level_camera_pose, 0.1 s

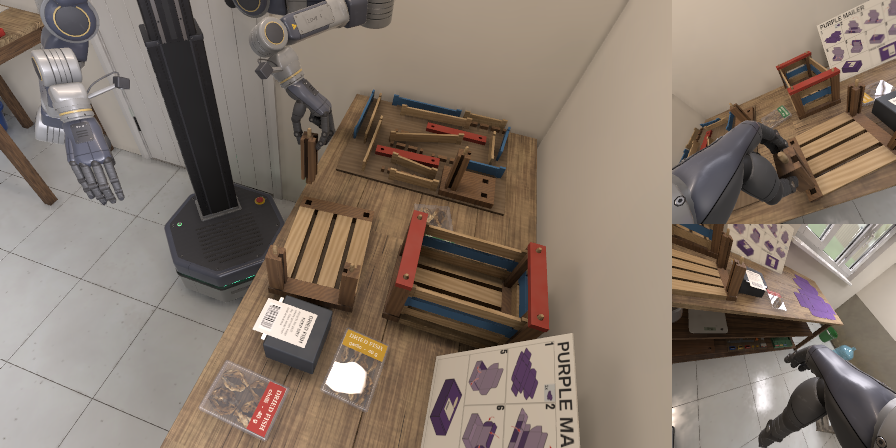R -458 633 606, 0 100 0, 43 0 -90, 96, tips 15 -12 123, 21 106 124, 4 106 125, -13 107 122, -28 104 102. L -23 588 714, -5 97 -25, -97 0 23, 28, tips 15 -24 124, 24 -67 125, 7 -67 125, -11 -43 56, -22 -42 51. Base. Camera 826, 5 78 62, 100 -6 0
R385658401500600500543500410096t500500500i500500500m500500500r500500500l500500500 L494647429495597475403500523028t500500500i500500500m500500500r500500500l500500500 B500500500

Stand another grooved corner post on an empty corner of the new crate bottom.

R385658402 L494654429494597475403500523014t503472491i498513497m499514495l501501501
